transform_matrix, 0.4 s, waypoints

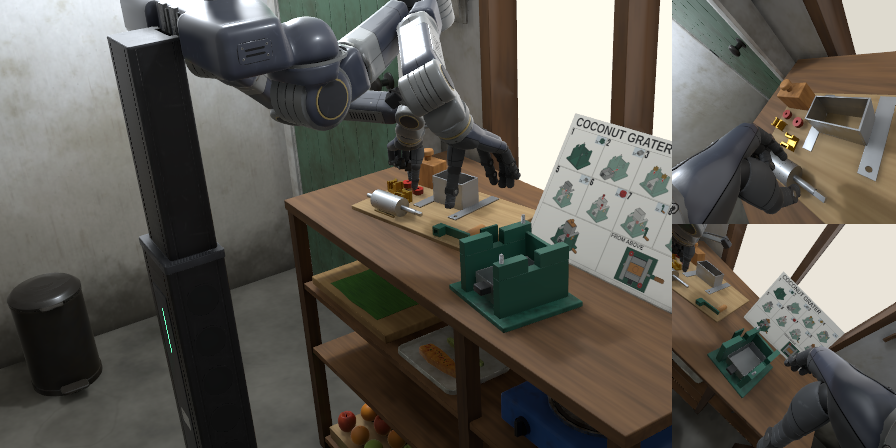R 304 -332 308, 0 1 -100, 98 21 0, 96, tips 15 -12 123, 21 106 124, 4 106 125, -13 107 122, -28 104 102. L 508 190 111, -4 2 -100, -40 -92 0, 22, tips 15 -21 125, 15 -72 126, 6 -43 74, -10 -40 66, -21 -39 59. Base. Camera -471 -1397 870, 40 82 -42, 87 -47 -10
right matrix: -0.210 0.978 -0.005 0.304 0.978 0.210 0.005 -0.332 0.006 -0.004 -1.000 0.308; gripper: 0.096; thumb: 0.015 -0.012 0.123; index: 0.021 0.106 0.124; middle: 0.004 0.106 0.125; ring: -0.013 0.107 0.122; little: -0.028 0.104 0.102
left matrix: 0.916 -0.399 -0.044 0.508 -0.399 -0.917 0.024 0.190 -0.050 -0.004 -0.999 0.111; gripper: 0.022; thumb: 0.015 -0.021 0.125; index: 0.015 -0.072 0.126; middle: 0.006 -0.043 0.074; ring: -0.010 -0.040 0.066; little: -0.021 -0.039 0.059
base: 0.000 0.000 0.000

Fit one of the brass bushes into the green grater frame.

left matrix: 1.000 0.006 -0.005 0.552 0.006 -1.000 0.002 0.344 -0.005 -0.002 -1.000 0.088; index: 0.015 -0.073 0.126; ring: -0.010 -0.041 0.066
